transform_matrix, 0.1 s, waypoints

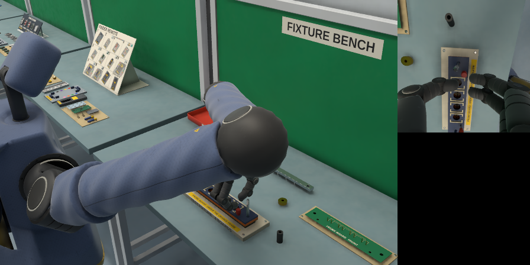R 554 -282 85, 0 0 -100, -99 -13 0, 19, tips 0 -21 158, 15 20 160, -15 20 160. Base. Camera -38 -1177 927, 41 77 -49, 87 -50 -5
matrix: 0.126 -0.992 0.003 0.554 -0.992 -0.126 -0.004 -0.282 0.004 -0.003 -1.000 0.085; gripper: 0.019; thumb: 0.000 -0.021 0.158; index: 0.015 0.020 0.160; middle: -0.015 0.020 0.160
base: 0.000 0.000 0.000

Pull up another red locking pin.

matrix: 0.121 -0.993 0.007 0.555 -0.993 -0.122 -0.003 -0.282 0.003 -0.006 -1.000 0.056; gripper: 0.020; index: 0.015 0.019 0.159; middle: -0.015 0.021 0.160
base: 0.000 0.001 0.000
